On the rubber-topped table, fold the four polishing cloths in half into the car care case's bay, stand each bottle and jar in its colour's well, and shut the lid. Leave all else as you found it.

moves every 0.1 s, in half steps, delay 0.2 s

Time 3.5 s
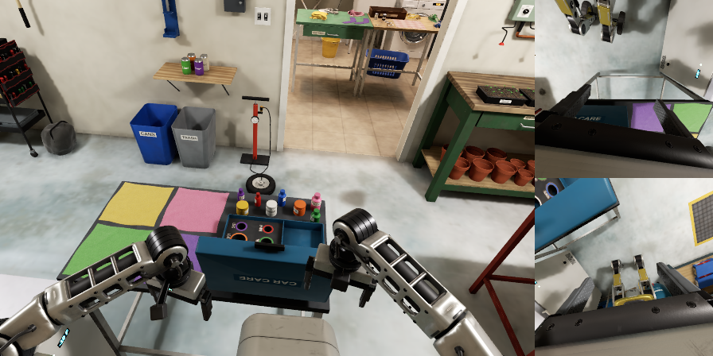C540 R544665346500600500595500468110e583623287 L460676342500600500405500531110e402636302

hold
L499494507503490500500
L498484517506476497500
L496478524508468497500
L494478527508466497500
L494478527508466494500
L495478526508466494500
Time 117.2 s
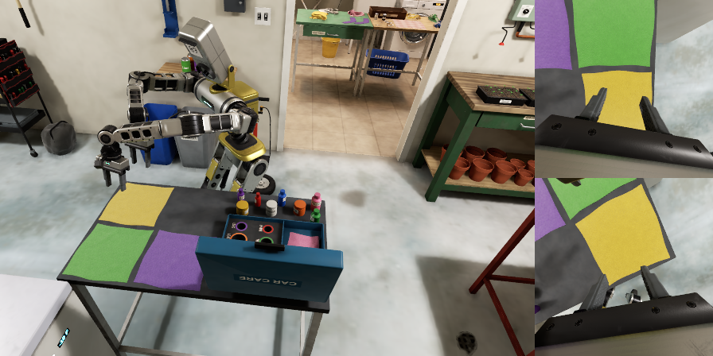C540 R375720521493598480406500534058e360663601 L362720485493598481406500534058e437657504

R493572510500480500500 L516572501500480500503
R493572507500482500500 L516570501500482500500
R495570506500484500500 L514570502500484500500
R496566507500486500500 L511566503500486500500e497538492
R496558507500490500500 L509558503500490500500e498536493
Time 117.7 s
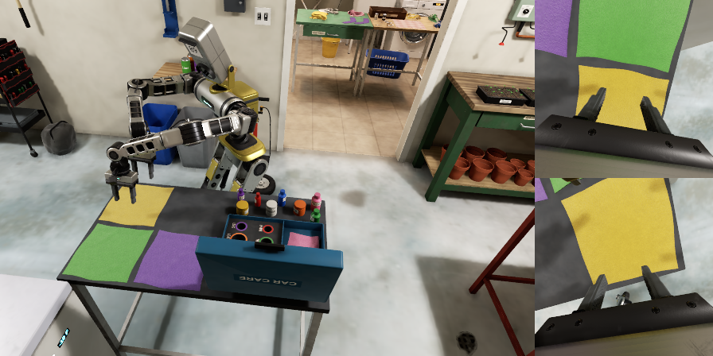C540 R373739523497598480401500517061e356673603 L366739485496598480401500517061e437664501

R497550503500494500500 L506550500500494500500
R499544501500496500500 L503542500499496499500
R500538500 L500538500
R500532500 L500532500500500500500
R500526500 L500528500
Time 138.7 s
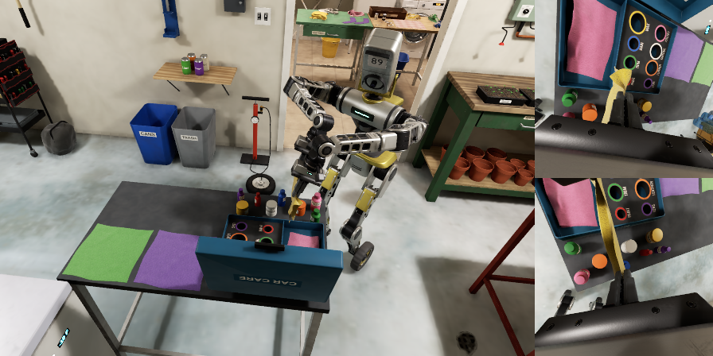C540 R540705502464592484407466511002e536653579 L536705464464592483407466511003e624659496

R497500500 L499500501 B500500530
B500500521
L497500500 B500500512
R497500503 L496500502 B503500504
B514500500
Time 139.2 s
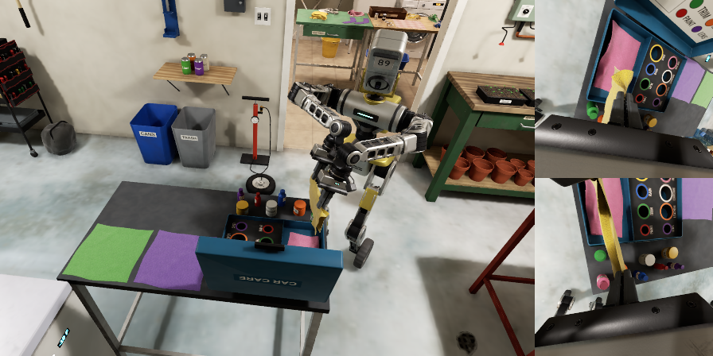C540 R554705490467592479406465498002e540653566 L555705452467592478406466498003e638659495

B530500499
B544500500
B552500500
B553500501
B548500501
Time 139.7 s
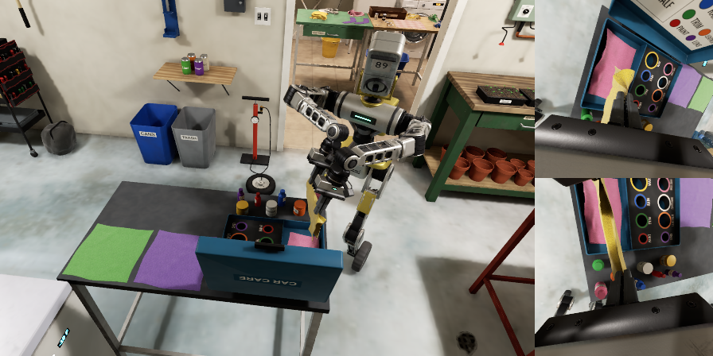C540 R548704481467592478406465498002e533653557 L549704442467592478406466497003e632659487

B536500500
B520500500
hold
hold
hold
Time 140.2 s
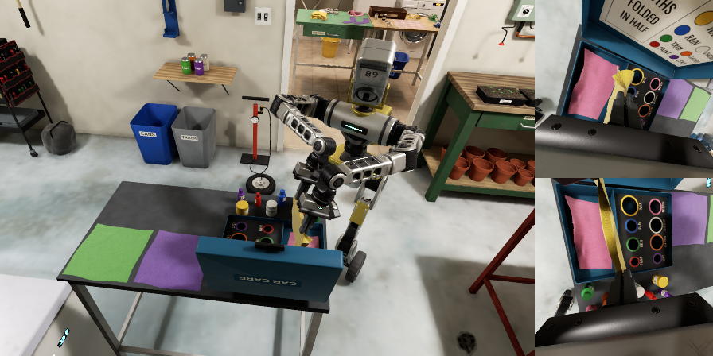C540 R535705462467592479406466497002e521653538 L536705423467592478406466497003e619659468

hold
hold
hold
hold
hold
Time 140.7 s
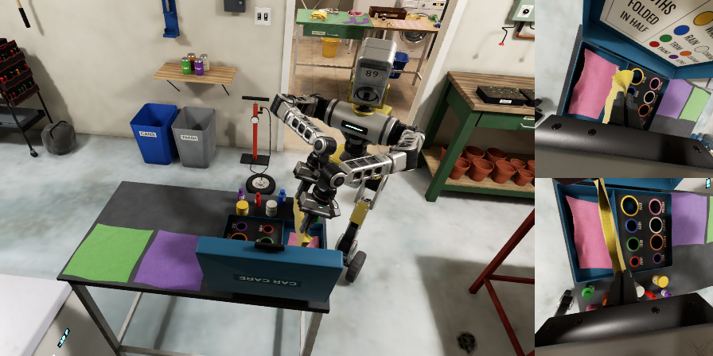C540 R536705463467592478406466497002e521653539 L537705424467592478406466497003e620659469

hold
hold
hold
hold
hold
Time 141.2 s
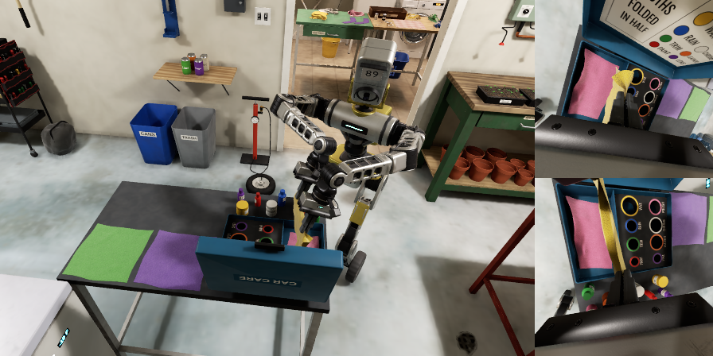C540 R536705463467592478406466497002e521653539 L537705424467592478406466497003e619659469

hold
hold
hold
hold
hold
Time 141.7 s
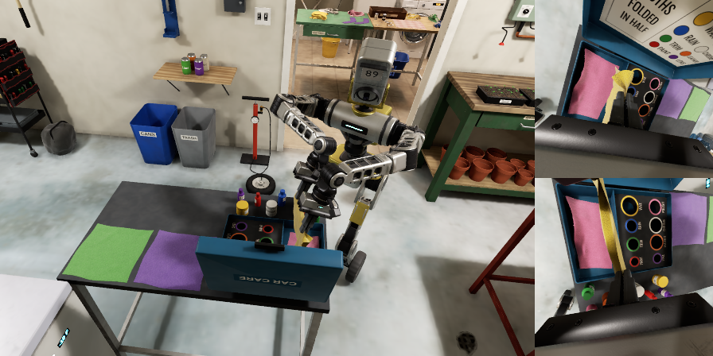C540 R536705463467592478406466498002e521653539 L537705424467592478406466497003e619659469

hold
hold
hold
hold
hold
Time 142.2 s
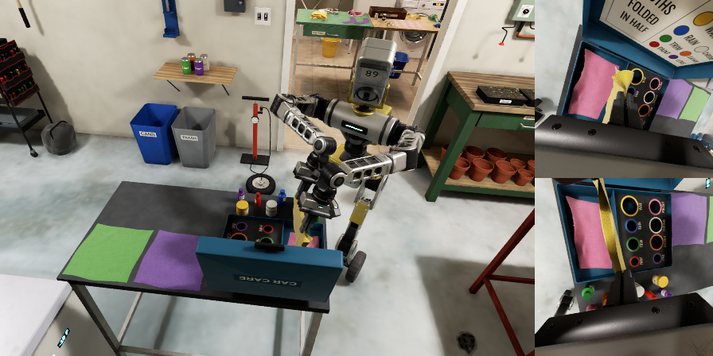C540 R536705463467592478406466498002e521653539 L537705424467592478406466497003e619659469

hold
R494502500499500501500 L494502500499500501500
R489504500497500503500 L486504500497500503500
R477508501493502504500 L472508501493502504500
R469510501490502507500 L462510500490502507500
R462514503489502509500 L452514501489502509500
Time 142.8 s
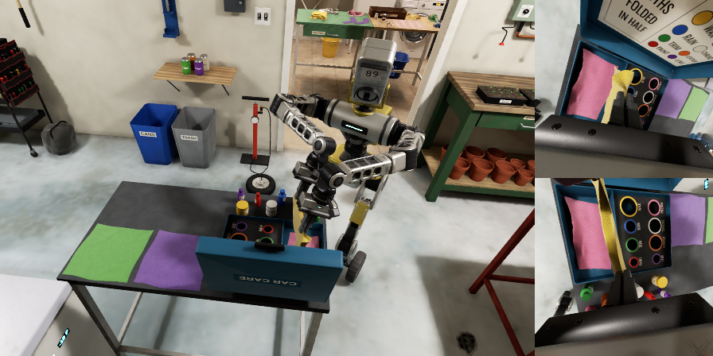C540 R535705463466591478406465498002e520653539 L536705424466591477406465498003e619660469

R458516501486502509500 L449516501488502510500
R456520500486502509500 L446520502486502509500
R458522501488502510500 L448520500486502509500
R462522500489500509500 L452522499486500509500
R466522498489500506500 L459522497489500509500
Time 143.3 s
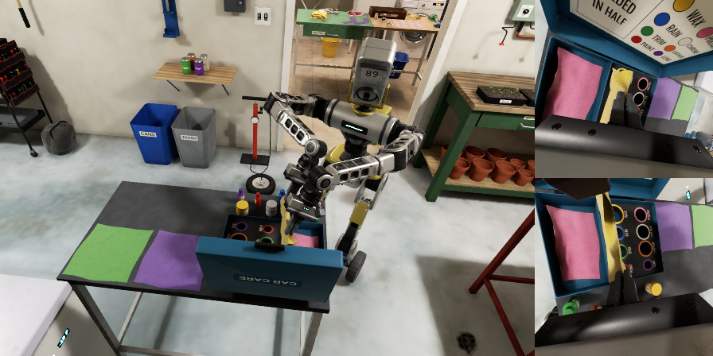C540 R525709463459585468409458504002e514654544 L523709425459586469409458504003e611664473

R474524498490500505500 L467524497492500506500
R483526498493500504500 L479526496493500504500
R494528495 L491530495
R503532491497498500500 L503532491497498500500
R508538491497498500500 L508538491497498500500
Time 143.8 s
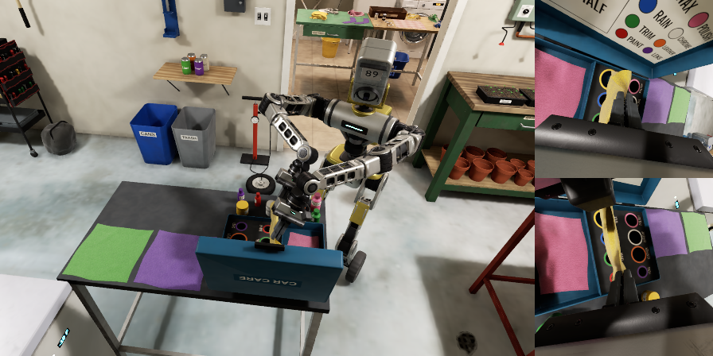C540 R517715462454580461412453508002e510657547 L513715424454580461412453508003e604670477

R511542491 L511542491
R515542492 L515542490
R515538492 L517538491
R520532494 L518532495
R522528494501502499500 L521528495501502499500
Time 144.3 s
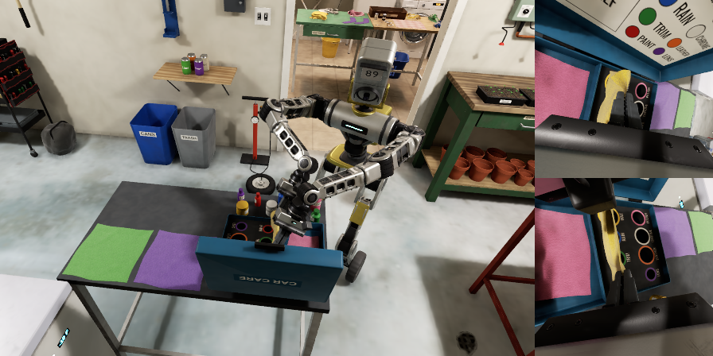C540 R519726460454579459412453508002e511663543 L515726422454579459412453508003e606674475

R527524495504502496500 L527524495504502496500
R531524496504502493500 L530522495507502493500
R534522496505504491500 L534522493505504491500
R535522495508504491500 L535522495507504493500
R535520495508504491500 L537522496508504491500
